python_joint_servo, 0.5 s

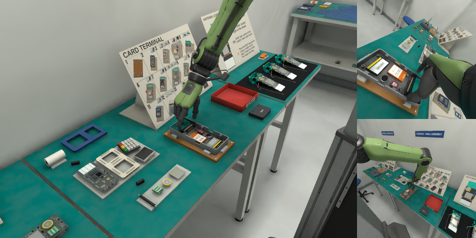R joints -58 71 90 11 51, 227 -477 880, 2 -5 -100, 93 37 0, 48, tips 15 4 125, 15 90 125, 6 44 74, -10 40 66. Torso joints 864. Base. Camera 652 197 1443, -41 -71 -57, -87 50 0
arm.servo_j([-1.014, 1.234, 1.566, 0.199, 0.886])
arm.gripper.move(0.048)
arm.move_thumb(0.015, 0.004, 0.125)
arm.move_index(0.015, 0.090, 0.125)
arm.move_middle(0.006, 0.044, 0.074)
arm.move_ring(-0.010, 0.040, 0.066)
torso.move(0.864)
base.move(0.000, 0.000, 0.000)

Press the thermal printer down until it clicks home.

arm.servo_j([-1.014, 1.230, 1.567, 0.198, 0.881])
arm.move_thumb(0.015, 0.005, 0.125)
arm.move_index(0.015, 0.089, 0.125)
torso.move(0.869)
base.move(0.000, 0.000, 0.001)
